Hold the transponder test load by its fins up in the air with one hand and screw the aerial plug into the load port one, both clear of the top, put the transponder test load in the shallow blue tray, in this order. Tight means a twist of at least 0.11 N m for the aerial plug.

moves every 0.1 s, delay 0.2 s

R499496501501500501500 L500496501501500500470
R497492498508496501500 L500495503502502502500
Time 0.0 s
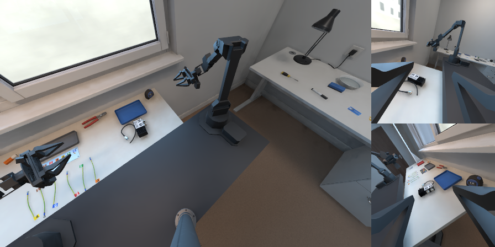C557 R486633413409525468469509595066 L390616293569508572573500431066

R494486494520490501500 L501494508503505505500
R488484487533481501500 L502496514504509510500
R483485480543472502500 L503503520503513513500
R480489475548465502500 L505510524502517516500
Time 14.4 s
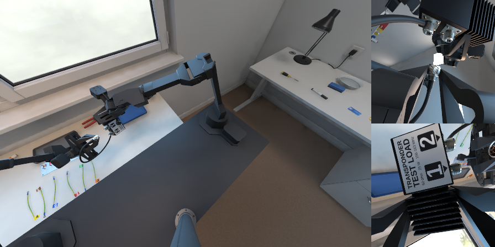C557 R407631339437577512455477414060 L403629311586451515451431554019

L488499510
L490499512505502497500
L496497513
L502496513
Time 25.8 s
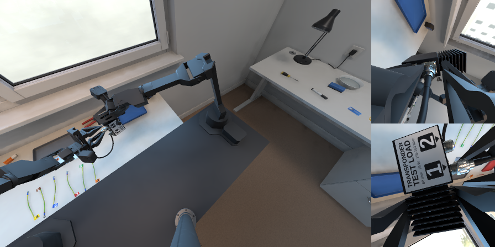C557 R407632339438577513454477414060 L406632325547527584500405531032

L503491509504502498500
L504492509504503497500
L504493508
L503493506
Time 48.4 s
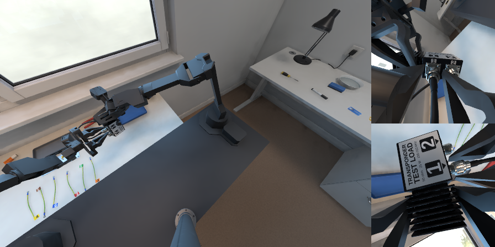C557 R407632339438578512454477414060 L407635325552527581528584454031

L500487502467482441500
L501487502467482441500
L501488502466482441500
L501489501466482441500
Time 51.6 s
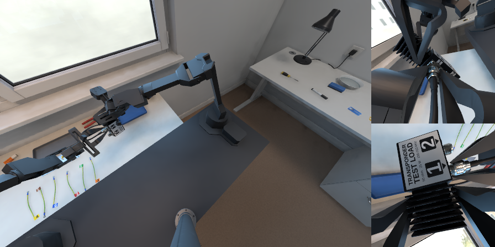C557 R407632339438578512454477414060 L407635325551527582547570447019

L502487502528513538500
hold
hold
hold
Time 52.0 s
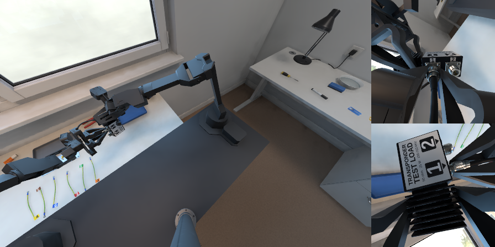C557 R407632338438578512454477414060 L407635325551527582493596473019

L502487502505501501500
L502487502504501500512
hold
L502487502499498491500
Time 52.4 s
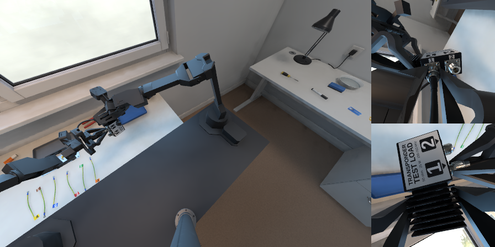C557 R407632338438578512454477414060 L407635325551527581489596475019

L502487502488493474500
L501487503477487457500
L501488502469484446500
L501488502467483442500
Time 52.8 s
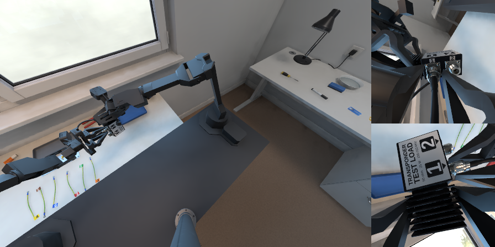C557 R407632338438578512454477414060 L407634325552526581505594467031

L501488502466482442500
L501488502466482442500
L501488502466482441500
L501488502466482441500
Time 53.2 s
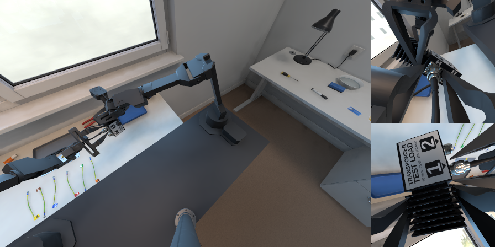C557 R407632339438578512454477414060 L407634325552526582564551443031

L501488502467482441500
L502488502467482441500
L502489502466482441500
L502489501466483441500
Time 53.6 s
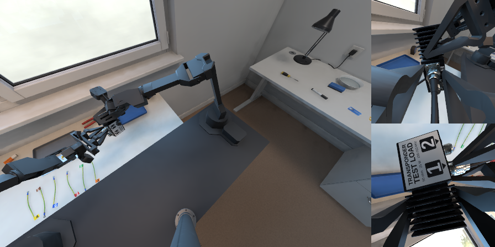C557 R407632339438578512454477414060 L407634326551526582586476454031

L501490501466483442500
L501489501466483442500
L501489501466482442500
L501489501470484448500
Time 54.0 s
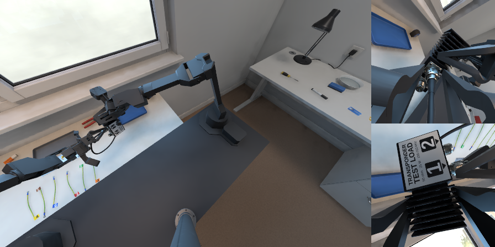C557 R407632339438578512455477414060 L407634326551526582553415494031

L501488501481489465500
L501488501
hold
hold
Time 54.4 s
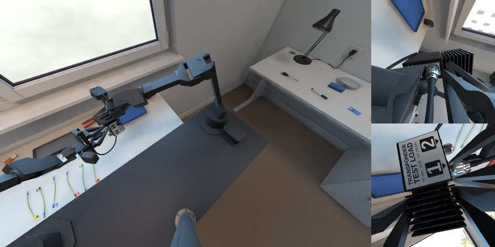C557 R407632339438578512455477414060 L407634326551527582502405530031

L502488501507502505469
L502488502512505513500
L502488501521509528500
L501487502529513541500
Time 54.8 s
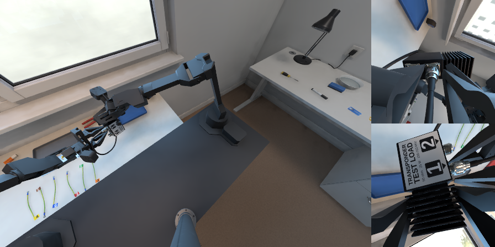C557 R407632339438578512454477414060 L407635326551527582503404529019

L501487502535516550500
L501487502538517554500
L501487502539518555500
L501487502539518555500
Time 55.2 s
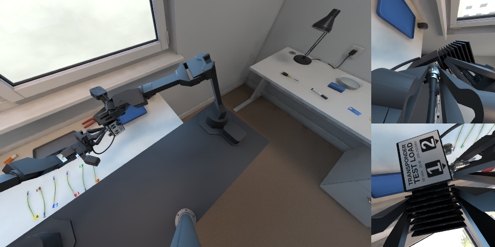C557 R407632339438578512455478414060 L407635325551527582549413498019

L501487502539518555500
L501487502539517555500
L501487502539517555500
L501487502538517554500
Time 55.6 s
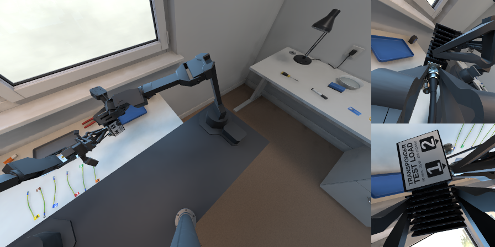C557 R407632339438578512454477414060 L407634325551527582584467458019

L501488501538517554500
L501487501538518555500
L501487501539518555500
L501487501539518555500
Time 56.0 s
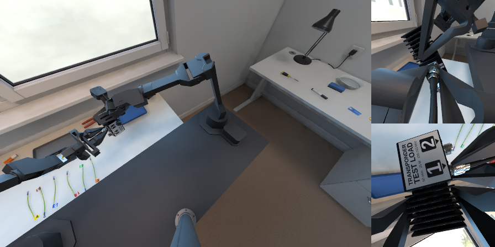C557 R407632339438578512454477414060 L407634325551526582571541443019

L501487501539518556500
L501487501537517553500
L501487502528512538500
hold
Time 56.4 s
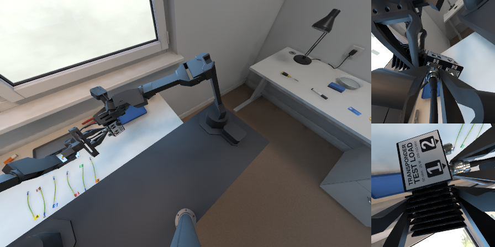C557 R407632339438578512454477414060 L407634325552527581516590460019

hold
hold
hold
L501487502503500499512
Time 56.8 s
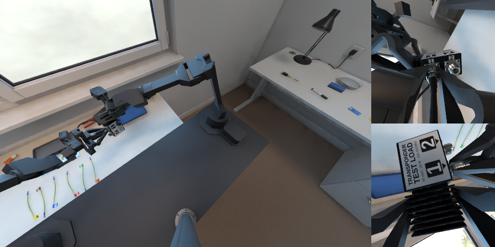C557 R407632338438578512454477414060 L407634325552527581489596475019

L501487502501499495500
L501487502491494479500
L501487502479489461500
L501487502471484448500
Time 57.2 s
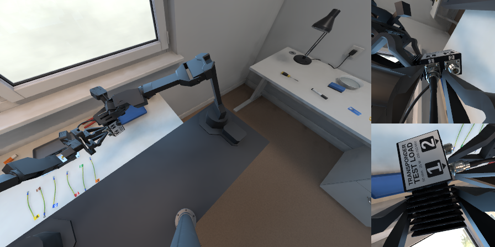C557 R407632339438578512454477414060 L407634325552527581496596471031

L500488502467483443500
L500488502466482441500
L500488502466482440500
L500488502466482440500
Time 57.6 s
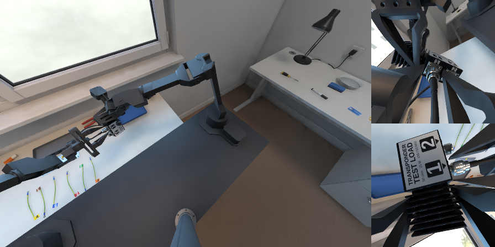C557 R407632339438578512454477414060 L407634325552526581555562445031

L500488502466482440500
L500489502465482440500
L500489502465481440500
L500489502465481440500
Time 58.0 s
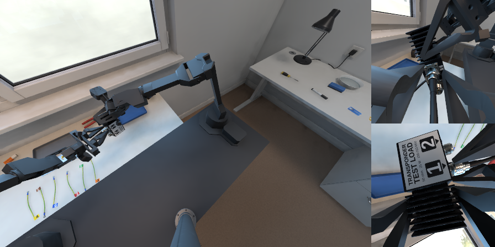C557 R407632339438578512454477414060 L407634325552526582585488449031

L500489502465481440500
L501489501465482440500
L501489501465482440500
L501489501465482440500
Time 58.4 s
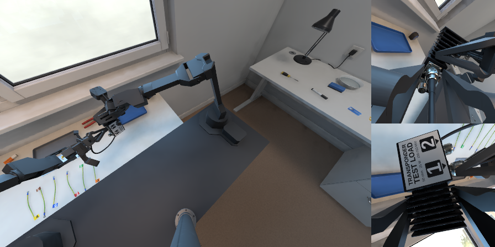C557 R407632339438578512454477414060 L407634326551526582560421488031

L501489501467483443500
L501488501477488459500
hold
L501488501
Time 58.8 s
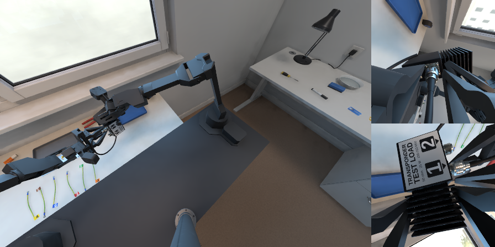C557 R407632339438578512455477414060 L407634326551526582500405530031

hold
L501487501503500500469
L501487501507502505500
L501487501512505513500
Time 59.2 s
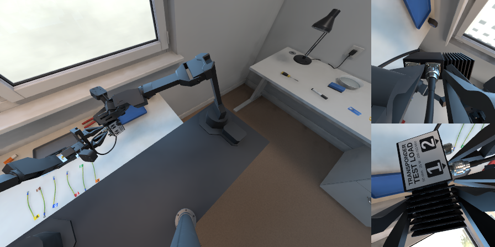C557 R407632339438578512455477414060 L407634325551527582494406534026

L501487501522509529500
L501487501531514543500
L501487501537517553500
L501487501540518556500
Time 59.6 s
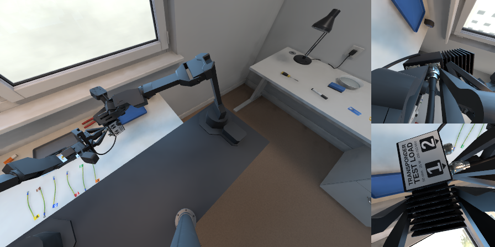C557 R407632339438578512455477414060 L407635325551527582523404517019

L501487501541518558500
L501487501541519558500
L501487501541519558500
L501487501541519558500
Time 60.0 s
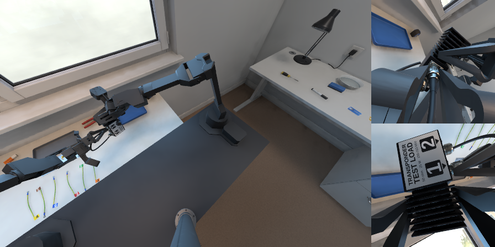C557 R407632339438578512454477414060 L407634325551527582576442471019

L501487501541519558500
L501487501541519558500
L501487502541518558500
L501487502540518557500
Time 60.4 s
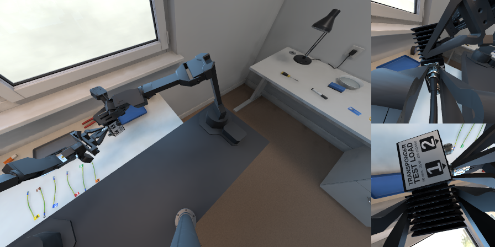C557 R407632338438578512454477414060 L407634325552526582581517443019

L501487502536516550500
L501487502530513541500
L501487502525511534500
L501487502523510531500
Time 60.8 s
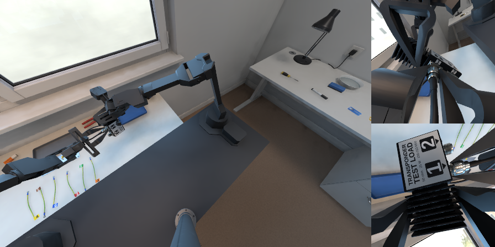C557 R407632338438578512454477414060 L407634325552526581540576450019

L501487502523510530500
L501487502522509528500
L501487502517507520500
hold
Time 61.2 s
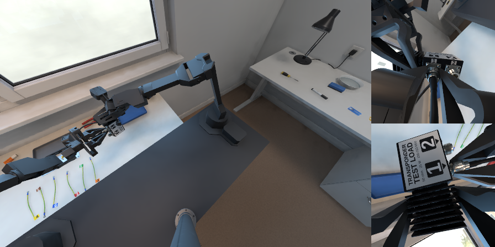C557 R407632338438578512454477414060 L407634325552527581505594466019

hold
hold
L501487502509503508500
L501487502514505516500
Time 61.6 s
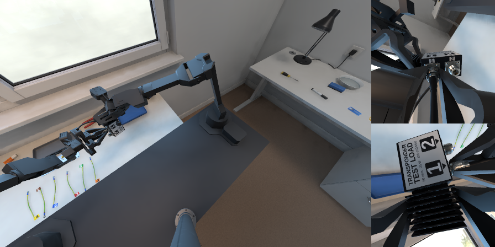C557 R407632338438578512454477414060 L407634325552527581496596471019

L501487502518507522500
L501487502519508524500
L501487502519508524500
L501487502518508523500
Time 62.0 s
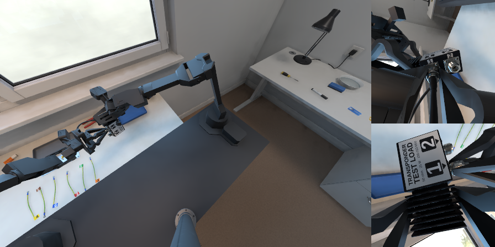C557 R407632338438578512454477414060 L407634325552527581474595485019

L501487503515506517500
hold
hold
hold
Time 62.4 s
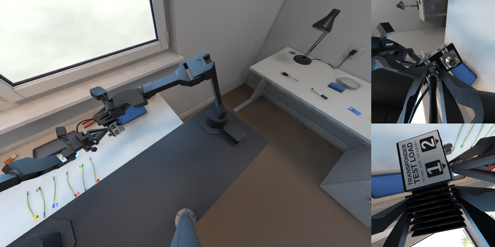C557 R407632338438578512454477414060 L407635325552527581454589500019

L500491501502500499500
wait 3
L501489502503500499512
L501487502501499496500
L501487503491494480500
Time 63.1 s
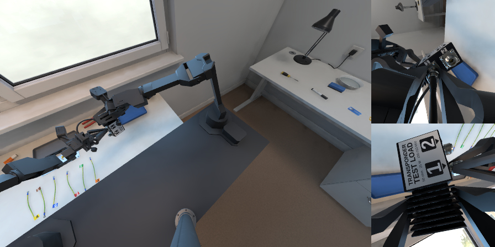C557 R407632338438578512454477414060 L407635325552527581454589500019

L501487503480488462500
L501487503471484448500
L501487502467482443500
L501487502466482440500
